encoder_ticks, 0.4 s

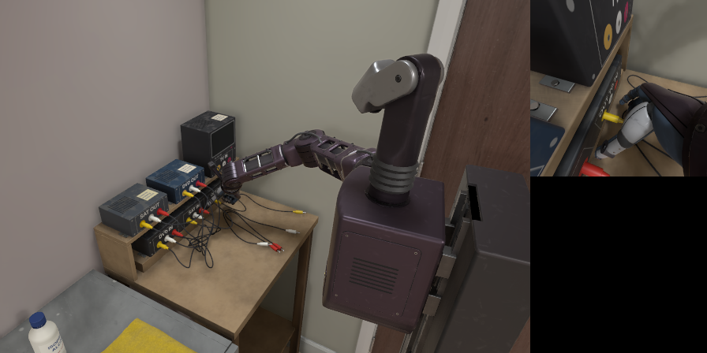R joints 71 54 -100 68 50 -55 152, 588 -428 859, 57 16 -81, -17 -94 -31, 57, tips 14 -10 103, 12 82 105, 5 37 62, -8 34 54, -18 33 50. Torso joints 709. Base. Camera 56 538 1619, 30 -80 -51, -93 -37 3
2858,2657,908,2818,2615,1426,3780,57,14,-10,103,12,82,105,5,37,62,-8,34,54,-18,33,50,709,0,0,2048

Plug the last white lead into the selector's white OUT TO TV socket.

2882,2813,873,3024,2581,1414,3737,50,13,-4,104,12,82,105,5,37,62,-8,34,55,-18,33,50,710,0,0,2048
